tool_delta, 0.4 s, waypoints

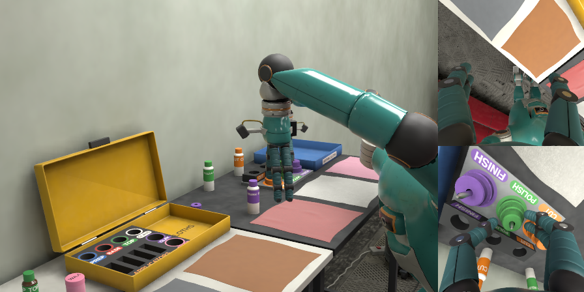R 222 522 1837, -1 100 0, 9 0 -100, 44, tips 0 -31 146, 12 30 146, -12 30 146. L 111 350 1061, 0 100 0, -9 0 100, 126, tips 0 75 145, 12 -74 147, -12 -74 147. Base. Camera 597, -1 24 97, 100 3 0

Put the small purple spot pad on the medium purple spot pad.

R483513452500500498504t500498499i500503500m500502500 L500500500 B500500500
